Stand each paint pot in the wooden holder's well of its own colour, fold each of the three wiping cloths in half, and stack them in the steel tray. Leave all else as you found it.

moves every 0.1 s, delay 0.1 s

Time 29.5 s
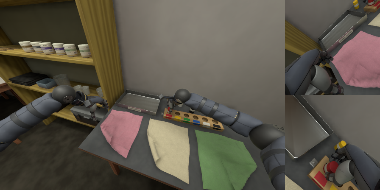C536 R547618373500600500506500600034t515521624i521569626m504571626r488565622l472567609e605573292 L438601347501600501456501410079t515501625i521406626m504406625r488405622l472405607e372576271

R500488500t500489500i500514500m500512500r500518500l500516500
R500479500l501512499
R501474505500501500500r500509500l501506499
R503475513500502500500
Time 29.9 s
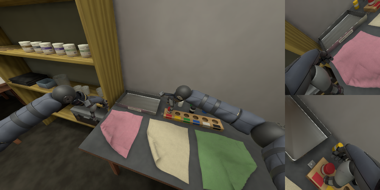C536 R547610374500600500506500600057t515511624i521583626m504583626r488583622l472584609e605570293 L438601347501600501456501410079t515501625i521406626m504406625r488405622l472405607e372576271

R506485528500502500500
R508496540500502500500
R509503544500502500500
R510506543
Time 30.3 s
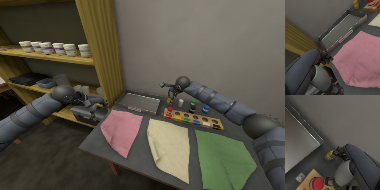C536 R551607389500600499509501600058t515510624i521583626m504583626r488584622l472586609e596567300 L438601347501600501456501410079t515501625i521406626m504406625r488405622l472405607e372576271

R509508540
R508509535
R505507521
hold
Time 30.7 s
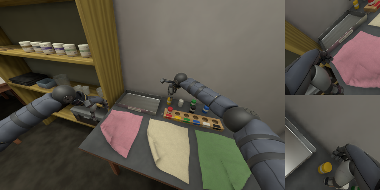C536 R554610403500600499510501600058t515510624i521583626m504583626r488584622l472586609e586566305 L438601347501600501456501410079t515501625i521406626m504406625r488405622l472405607e372576271

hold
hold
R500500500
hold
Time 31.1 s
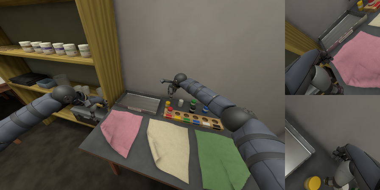C536 R554610403500600500510500600058t515510624i521583626m504583626r488584622l472586609e584566305 L438601347501600501456501410079t515501625i521406626m504406625r488405622l472405607e372576271

R500499500
R500498500
R500498500
R500498500
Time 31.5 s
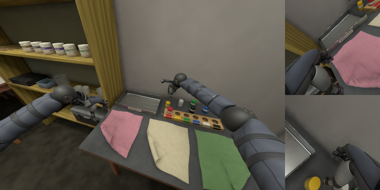C536 R554610403500600500510500600058t515510624i521583626m504583626r488584622l472586609e584566305 L438601347501600501456501410079t515501625i521406626m504406625r488405622l472405607e372576271

R499498498
R495496490500502500500
R491495481500503500500e514504494
R487500473500503500500e517507492
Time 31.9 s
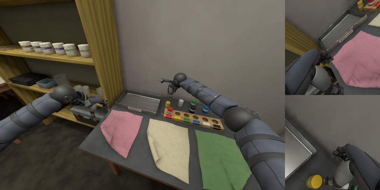C536 R552608399500600500512500599058t515510624i521583626m504583626r488584622l472586609e588566304 L438601347501600501456501410079t515501625i521406626m504406625r488405622l472405607e372576271

R486507471500503500500e516508492
R491507481e509506495
R497503493
hold
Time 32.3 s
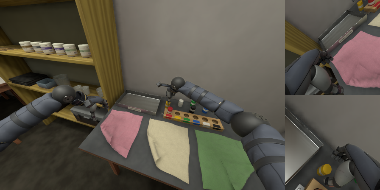C536 R548611391500600500515500599058t515510624i521583626m504583626r488584622l472586609e592569301 L438601347501600501456501410079t515501625i521406626m504406625r488405622l472405607e372576271

hold
R499510501t500506500i500496500m500495500r500496500l500495500
R499520501t500514500i500488500m500487500r500488500l500487500
R499525501l500487500
R500523500t500511500i500487500m500487500r500488499l500488500
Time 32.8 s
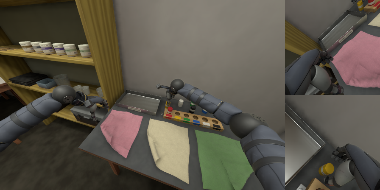C536 R547616391500600500515500599042t515518625i521576626m504575626r487577622l472577609e592572301 L438601347501600501456501410079t515501625i521406626m504406625r488405622l472405607e372576271

R501514500t500503500i500494500m500494500r500494499l500495500
R501504500t500503500i500495500m500495500r500494500l500496500
Rt500505499i500498499m500498499r500493500l500495500
Rt500512497i500495498m500497498
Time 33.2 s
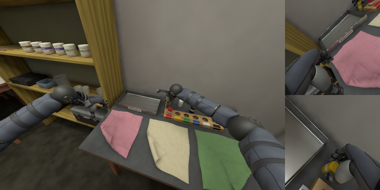C536 R547621391500600500515500599029t515523625i521567626m504568626r488567622l472569609e591573301 L438601347501600501456501410079t515501625i521406626m504406625r488405622l472405607e372576271

Rt501516495i499493497m501495497
hold
R500498500t500511498i500494499m501493499r500498500l501498500
R500486500t500509498i500494499
